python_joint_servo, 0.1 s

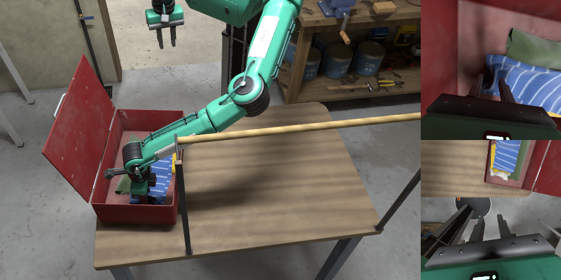R joints 111 19 -104 131 -79 73 53, 353 -21 364, 1 -1 -100, 81 -58 1, 30. L joints 68 17 -99 54 81 -66 -15, 703 148 36, 0 0 -100, -83 -56 0, 37. Torso joints 809. Base. Camera 1088 704 1091, -51 -38 -77, -60 80 0
right.servo_j([1.940, 0.334, -1.815, 2.279, -1.386, 1.272, 0.923])
right.gripper.move(0.030)
left.servo_j([1.191, 0.296, -1.723, 0.935, 1.415, -1.150, -0.269])
left.gripper.move(0.037)
torso.move(0.809)
base.move(0.000, 0.000, 0.000)

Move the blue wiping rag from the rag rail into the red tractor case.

left.servo_j([1.182, 0.296, -1.708, 0.924, 1.443, -1.164, -0.297])
left.gripper.move(0.032)
